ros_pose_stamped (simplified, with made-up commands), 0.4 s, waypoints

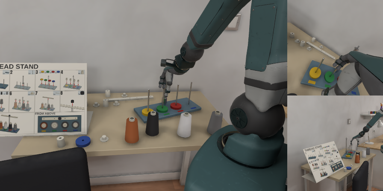R 432 -193 949, 16 13 -98, 70 -71 2, 69, tips 15 5 124, 24 88 126, 6 88 126. Base. Camera 22 497 1309, 54 -72 -44, -79 -61 3
pose: {position: {x: 0.4320, y: -0.1932, z: 0.9491}, orientation: {x: -0.920, y: -0.378, z: -0.099, w: 0.028}}
gripper: {position: 0.0685}
thumb: {thumb_x: 0.0155, thumb_y: 0.0049, thumb_z: 0.1244}
index: {index_x: 0.0239, index_y: 0.0885, index_z: 0.1255}
middle: {middle_x: 0.0061, middle_y: 0.0884, middle_z: 0.1256}
base: {forward: 0.0000, left: 0.0000, turn_left: 0.000}

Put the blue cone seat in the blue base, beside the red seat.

pose: {position: {x: 0.4601, y: -0.0761, z: 0.9320}, orientation: {x: -0.817, y: -0.575, z: -0.044, w: 0.013}}
gripper: {position: 0.0687}
thumb: {thumb_x: 0.0155, thumb_y: 0.0045, thumb_z: 0.1244}
index: {index_x: 0.0239, index_y: 0.0887, index_z: 0.1255}
middle: {middle_x: 0.0061, middle_y: 0.0886, middle_z: 0.1256}
base: {forward: -0.0001, left: 0.0000, turn_left: 0.000}
